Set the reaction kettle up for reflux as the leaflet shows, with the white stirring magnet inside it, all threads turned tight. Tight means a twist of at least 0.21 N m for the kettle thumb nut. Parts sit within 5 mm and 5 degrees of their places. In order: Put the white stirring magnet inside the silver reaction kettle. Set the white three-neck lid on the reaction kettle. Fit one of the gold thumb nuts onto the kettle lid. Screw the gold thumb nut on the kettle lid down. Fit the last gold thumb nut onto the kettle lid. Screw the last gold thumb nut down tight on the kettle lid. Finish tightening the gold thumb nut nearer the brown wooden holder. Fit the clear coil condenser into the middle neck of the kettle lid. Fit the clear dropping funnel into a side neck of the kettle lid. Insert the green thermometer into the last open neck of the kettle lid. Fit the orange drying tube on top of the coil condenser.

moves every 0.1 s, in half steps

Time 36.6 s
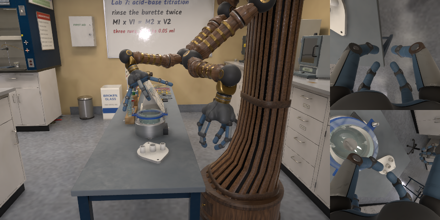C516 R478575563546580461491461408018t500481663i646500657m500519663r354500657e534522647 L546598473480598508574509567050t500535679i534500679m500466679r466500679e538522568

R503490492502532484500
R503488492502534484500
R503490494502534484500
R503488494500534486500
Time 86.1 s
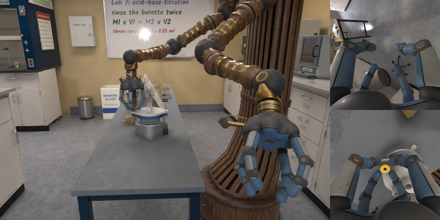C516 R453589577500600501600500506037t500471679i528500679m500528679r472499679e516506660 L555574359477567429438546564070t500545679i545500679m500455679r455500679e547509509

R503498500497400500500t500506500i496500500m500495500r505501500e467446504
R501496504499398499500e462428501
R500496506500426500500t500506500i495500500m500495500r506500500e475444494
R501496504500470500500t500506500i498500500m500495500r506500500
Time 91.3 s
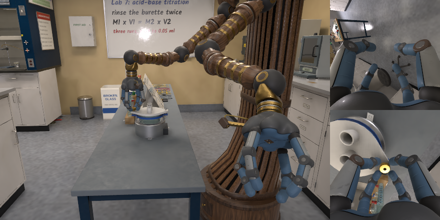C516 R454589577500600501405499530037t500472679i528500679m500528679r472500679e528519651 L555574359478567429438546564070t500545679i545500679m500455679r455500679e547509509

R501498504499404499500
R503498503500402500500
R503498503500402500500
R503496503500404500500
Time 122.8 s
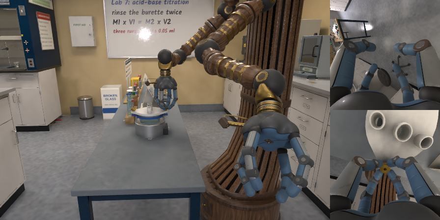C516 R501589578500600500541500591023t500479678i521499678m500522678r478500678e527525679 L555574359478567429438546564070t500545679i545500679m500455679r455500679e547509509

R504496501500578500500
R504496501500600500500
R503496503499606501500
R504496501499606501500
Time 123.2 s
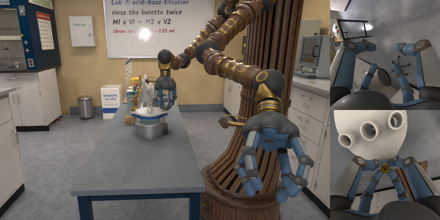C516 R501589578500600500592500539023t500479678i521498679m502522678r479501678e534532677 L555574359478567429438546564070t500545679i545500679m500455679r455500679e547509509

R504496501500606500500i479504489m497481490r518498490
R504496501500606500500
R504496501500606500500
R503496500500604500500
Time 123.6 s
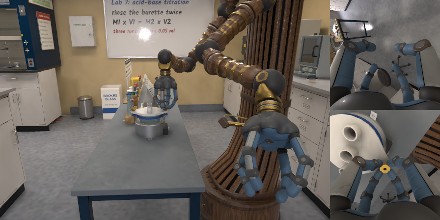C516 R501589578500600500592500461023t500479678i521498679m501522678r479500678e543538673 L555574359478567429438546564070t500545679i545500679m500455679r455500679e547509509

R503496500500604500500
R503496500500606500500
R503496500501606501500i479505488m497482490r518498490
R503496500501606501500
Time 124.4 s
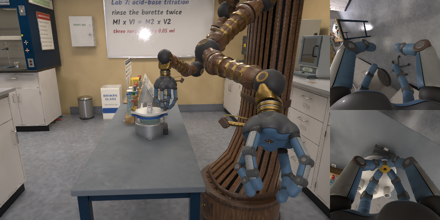C516 R501589578501600500458500409023t500479678i521499679m500522678r478500678e556545663 L556574359478567429438546564070t500545679i545500679m500455679r455500679e547509509

R501496501501600501500
R501496501501600501500
R501496501499600501500
R501496501499600501500e510502487
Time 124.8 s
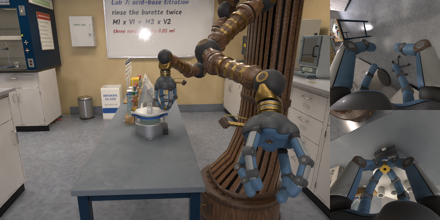C516 R501589578500600500407500464023t500479678i521499678m500522678r478500678e561547660 L555574359478567429438546564070t500545679i545500679m500455679r455500679e547509509

R501496501500600500500
R501496501500600500500
R501496501501600501500
R501496501501600501500
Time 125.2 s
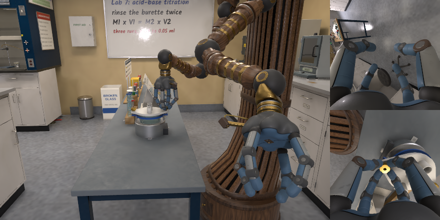C516 R501589578500600500408500539023t500479678i521499678m500522678r478500678e564547657 L555574359478567429438546564070t500545679i545500679m500455679r455500679e547509509

R503496503499600501500
R503496503499598501500
R503498503500598500500
R503498503500600500500t500508496i487503493m498488494r512498494
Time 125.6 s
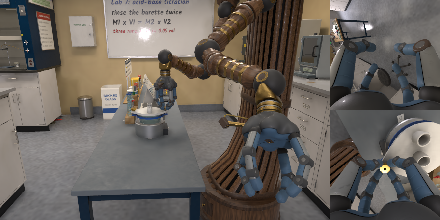C516 R501589578500600500460500592023t500479678i521500678m500522678r478500678e567548654 L555574359478567429438546564070t500545679i545500679m500455679r455500679e547509509

R503496503500600500500t500502499i497501499m500497499r503500499
R503496503500580500500t500499500i501500500m500501500r499500500
R503498503500508500500t500499500i501500500m500501500r499500500
R501498501501434501500t500498499i501500499m499502499r498500499
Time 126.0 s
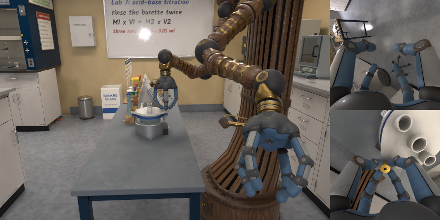C516 R501589578500600500488500599027t500477678i524500679m500524679r477499679e569548652 L556574359477567429438546564070t500545679i545500679m500455679r455500679e547509509

R501498501500404500500t500498499i502500499m500502499r497500499
R503498503500400500500t500497500i503500500m500503500r497500500e477496514
R503498503500400500500t500498500i502500500
R501498501500400500500t500498500i503500500r498500500
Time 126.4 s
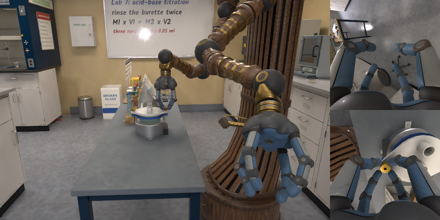C516 R501589578500600500423500563033t500474678i526500679m500527678r474500678e566548655 L555574359478567429438546564070t500545679i545500679m500455679r455500679e547509509

R501500501499400499500t500498501m500501500r498500500
R503500503499400499500m500501500
R503498503500400500500r499500501
R500498503500400500500
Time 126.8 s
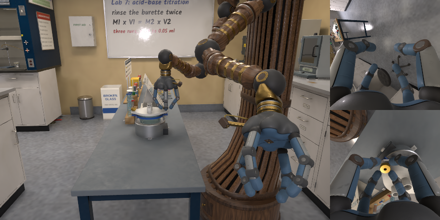C516 R501589578500600500400500492036t500472679i528500679m500527678r472500679e563547658 L555574359477567429438546564070t500545679i545500679m500455679r455500679e547509509

R500498503500400500500
R501498501500400500500
R501498501500400500500m500501500
R501498501500402500500e470488515
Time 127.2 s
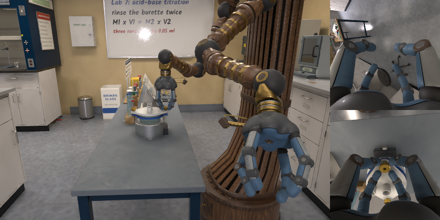C516 R501589578500600500434500425036t500472679i528500679m500528678r472500679e559546661 L555574359477567429438546564070t500545679i545500679m500455679r455500679e547509509

R503498503499400499500
R501498504500398500500
R501498501500396500500
R501498501500396500500
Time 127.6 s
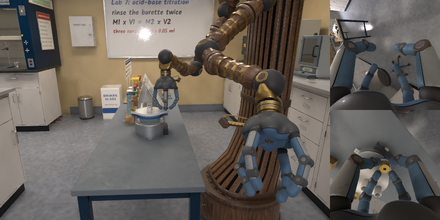C516 R501589578500600500507500400037t500472679i528500679m500528678r472500679e554544665 L555574359477567429438546564070t500545679i545500679m500455679r455500679e547509509

R501496501500396500500
R503498503500396500500
R501498504500396500500
R500498503500396500500
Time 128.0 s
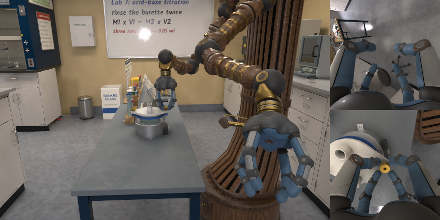C516 R501589578499600500576501435037t500472679i528500679m500528678r472500679e548542669 L555574359477567429438546564070t500545679i545500679m500455679r455500679e547509509

R501498501499394499500e456472518
R503498503500394497500
R500498503500396500500
R501498501500396500500
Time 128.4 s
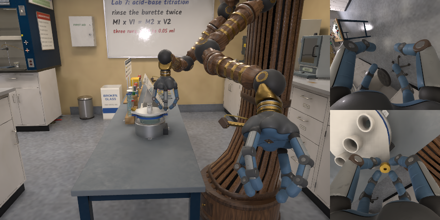C516 R501589578500600500599500510037t500472679i528500679m500528678r472500679e539536674 L555574359478567429438546564070t500545679i545500679m500455679r455500679e547509509

R503496503499396499500
R503496503499396499500
R501498501499396499500t500504500i496500500m500496500r505500500
R500498503500396500500
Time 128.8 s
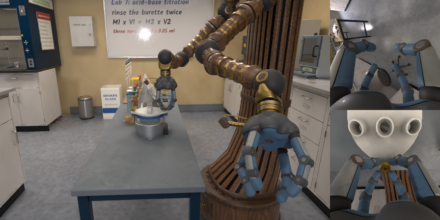C516 R501589578500600501562500579033t500474679i526500679m500527679r474500679e531529678 L555574359477567429438546564070t500545679i545500679m500455679r455500679e547509509

R500498503500416500500t500505500i496500500m500496500r506500499
R501496501499458499500t500505500i495500500m500495500r506500499
Rt500505500r501501500
R503498503t500501500i499500500m500499500r501501500
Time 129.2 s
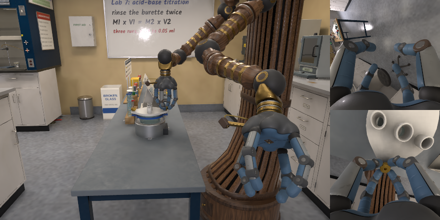C516 R501589578500600500537500593027t500478680i523500680m500524680r476500680e527525679 L555574359478567429438546564070t500545679i545500679m500455679r455500679e547509509

Rt500505497i492500496m500492496r509501496
R503498503500520500500t500510493i485500491m500485491r516500491
R503498503500562500500t500510494
R503498503499594501500t500510494i485501492m500486492r515500491
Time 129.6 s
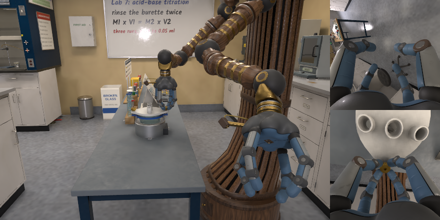C516 R501589578500600500564500577024t500479678i522499678m500522678r478499678e529527679 L555574359478567429438546564070t500545679i545500679m500455679r455500679e547509509

R503496503499604501500t500511494i484501491m500484492r517500491
R503496503500606500500t500513494i482501490m500482491r519500490
R501496501500606500500t500513493i481501489m500482490r520501489
R504496501501606501500
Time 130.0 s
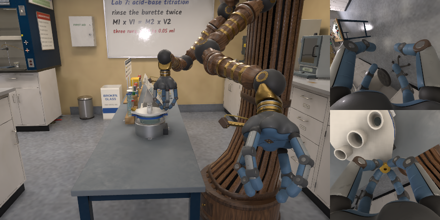C516 R501589578500600500600500508023t500479678i522500678m499522678r479499678e538535675 L555574359477567429438546564070t500545679i545500679m500455679r455500679e547509509

R504496501501606501500t500513493i481500490
R503496500500604500500
R504496501500604500500
R504496501500604500500
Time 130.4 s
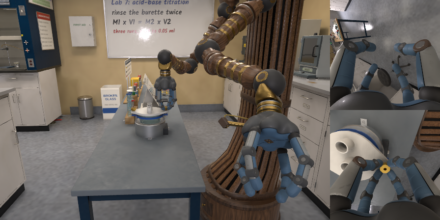C516 R501589578500600500575500434023t500479678i521500678m499522678r478499678e546540671 L555574359477567429438546564070t500545679i545500679m500455679r455500679e547509509

R503496500500604500500
R503496500501606501500
R503496500501606501500
R503496500500604500500
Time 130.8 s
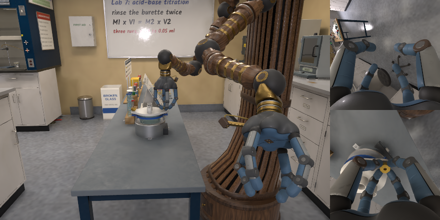C516 R501589578500600500514500401023t500479678i521500678m499522678r479499678e553544666 L555574359478567429438546564070t500545679i545500679m500455679r455500679e547509509

R503496500500604500500
R503496500499604501500
R503496500499602501500
R503496500500600500500i482499490m502482490
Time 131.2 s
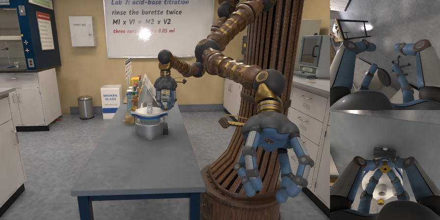C516 R501589578500600500432500427023t500479678i521500678m499522678r478499678e558546662 L555574359477567429438546564070t500545679i545500679m500455679r455500679e547509509

R503496500500600500500
R503496500500600500500
R501496501500600500500e507500484
R501496501500600503500
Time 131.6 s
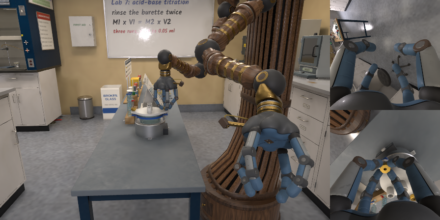C516 R501589578501600500401501485023t500479678i521500678m500522678r478499678e562547659 L555574359478567429438546564070t500545679i545500679m500455679r455500679e547509509

R501496501500598503500
R503496500500598500500
R501496501500600500500
R501496501499600501500
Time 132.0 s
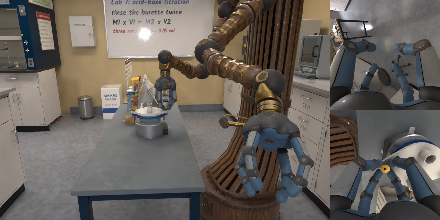C516 R501589578500600500424500565023t500479678i521500678m500522678r478499678e565548655 L555574359478567429438546564070t500545679i545500679m500455679r455500679e547509509

R501496501499600501500
R501496501500600500500t500511494i484499491m501485492r517501491
R501496501500600500500t500505498i493499497m500493497r507500497
R501496501501598501500t500499500i501500500m500501500r499500500
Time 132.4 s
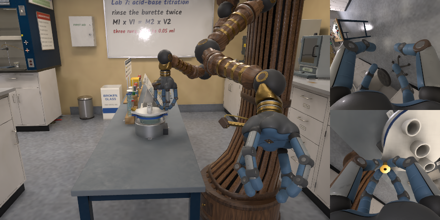C516 R501589578500600500490500599025t500478679i522500678m500523678r478499679e569548652 L555574359478567429438546564070t500545679i545500679m500455679r455500679e547509509

R501496501501538501500t500499500
R503498503500456500500t500499499i501500499m500501499r499500499
R501498504499412501500t500498499i501500499m500501499r498500499
R501498501499400501500t500496500i504500500m500503500r496500500e479496515
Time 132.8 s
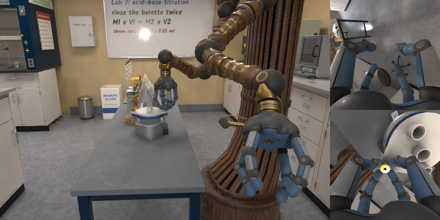C516 R501589578500600500459500591029t500476678i524500678m500525678r476499678e569548653 L555574359477567429438546564070t500545679i545500679m500455679r455500679e547509509

R501498501500400500500i503500500
R503498503500400500500m500501500
R503500503500400500500t500499500i501500500m500501500
R501500501500400500500t500499500i501500500r499501500
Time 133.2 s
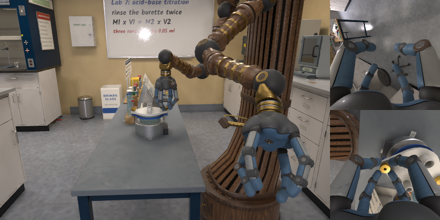C516 R501589578499600500407499537034t500473678i527500678m500527678r473499679e565548656 L555574359478567429438546564070t500545679i545500679m500455679r455500679e547509509

R500498503500400500500t500499500i502500501m500501501
R503498503501400499500m500501501
R503498503501402499500
R501498501499402499500
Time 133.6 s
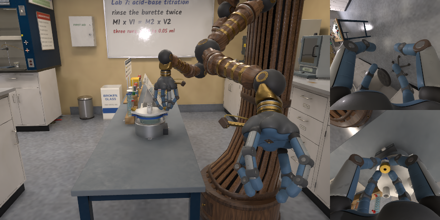C516 R501589578500600500407500462036t500472678i528500679m500528679r472500679e561547659 L555574359477567429438546564070t500545679i545500679m500455679r455500679e547509509

R500498503499400499500
R501498501500400500500t500499500e470488515
R501498501500400500500
R501498504500398500500
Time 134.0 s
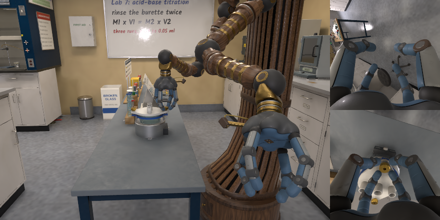C516 R501589578500600500460500408037t500472678i528500679m500528679r472500679e557545663 L555574359477567429438546564070t500545679i545500679m500455679r455500679e547509509

R503498503500396500500
R501498501500396500500
R501498501500396500500
R501498501499396499500
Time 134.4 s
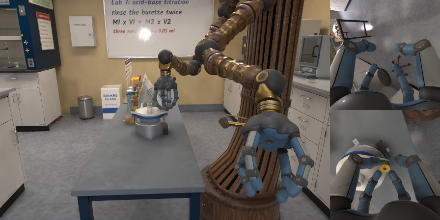C516 R501589578500600500538500407037t500472678i528500679m500528679r472500679e551543667 L555574359477567429438546564070t500545679i545500679m500455679r455500679e547509509

R503498503499396499500
R501496504500396500500
R503498503500396500500
R501498501500396500500e456472518
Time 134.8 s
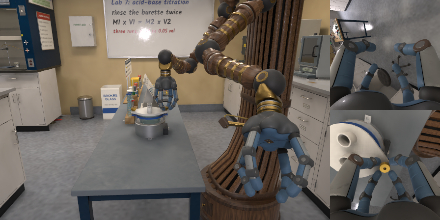C516 R501589578500600500593500463037t500472678i528500679m500528679r472500679e545540671 L555574359477567429438546564070t500545679i545500679m500455679r455500679e547509509

R501498501500396500500
R500498503499396499500
R501498504499396499500
R500496503500396500500
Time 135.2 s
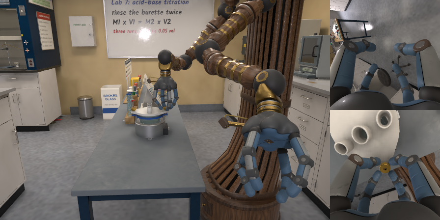C516 R501589578500600500591500541037t500472678i528500679m500528679r472500679e536534676 L555574359477567429438546564070t500545679i545500679m500455679r455500679e547509509

R501496501500394500500t500502500i497500500m500497500r502500500
R501498501499396499500t500504500i495500500m500495500r504500500
R503498503499404499500i495500500m500494500r504500500
R501498504499440499500t500504500i495500500m500494500r505500500
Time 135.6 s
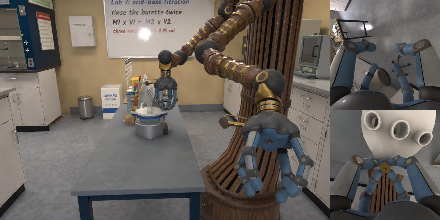C516 R501589578500600500540500592028t500475678i524500679m500523679r476500679e528526679 L555574359478567429438546564070t500545679i545500679m500455679r455500679e547509509

Rt500504501i495500500m500494500r505500500
R503498500500498500500t500504500i494500499m501499499r505500500
R503498500t500502499i496500498m501495497r504500498
R501500501500508500500t500506496i488500493m501486493r511500494
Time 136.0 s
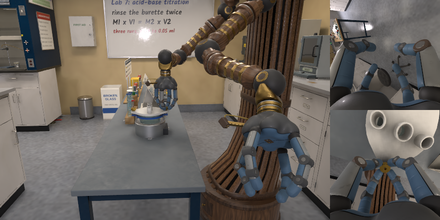C516 R501589578500600500538500593025t500478679i522500680m500522680r478500679e527525679 L555574359477567429438546564070t500545679i545500679m500455679r455500679e547509509

R501498501500544500500t500509495i484500491m500482491r515500492
R501498501500584500500t500509495i483500491m500482491r515500492
R501498501499602501500t500510494i482501490m499481489r516499490
R501496501499606501500t500511493i480501488m499479488r518499489
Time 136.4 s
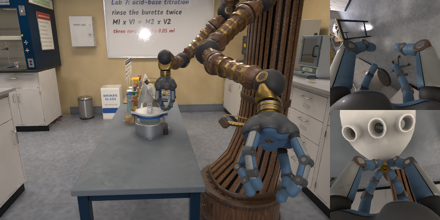C516 R501589578500600500584500554022t500479678i521499679m500521679r479501678e533531677 L555574359477567429438546564070t500545679i545500679m500455679r455500679e547509509

R501496501500608500500t500512493i479502488m499478488r519499489
R501496501500606500500r518499490
R501496501500606503500t500512494
R501496501500606503500
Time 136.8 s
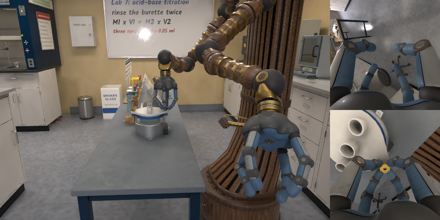C516 R501589578500600500597500476022t500478678i521499679m500520679r479500678e541538673 L555574359478567429438546564070t500545679i545500679m500455679r455500679e547509509

R501496501500604500500
R501496501500604500500
R501496501501604501500
R503496503501604501500
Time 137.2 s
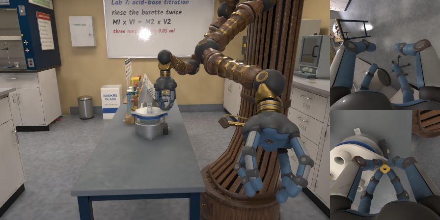C516 R501589578500600500550500414022t500478678i521499679m500520679r479500678e549542668 L555574359478567429438546564070t500545679i545500679m500455679r455500679e547509509

R503496503500606500500
R503496503500606500500i479503488m498479488r518499489
R503496503501604501500
R503496503501604501500
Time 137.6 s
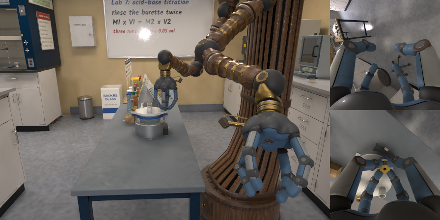C516 R501590578500600500473500404022t500479678i521499679m499520679r479500678e555545664 L555574359478567429438546564070t500545679i545500679m500455679r455500679e547509509

R503496503500602500500
R503496503500600500500
R503496503501600501500
R503496503501600501500
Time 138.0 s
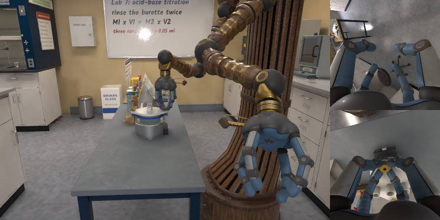C516 R501590578500600500413500450022t500479678i521499678m499520679r479500678e560547660 L555574359478567429438546564070t500545679i545500679m500455679r455500679e547509509

R503496503500600500500
R504496501500600500500
R504496501500600500500e507500487
R504496501499600501500
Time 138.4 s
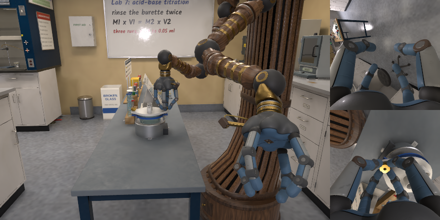C516 R501590578501600500401501515022t500479678i521500678m499520679r479500678e563548657 L555574359478567429438546564070t500545679i545500679m500455679r455500679e547509509

R504496501500598500500
R503496500500598500500
R503496500500600500500
R504496501500600500500
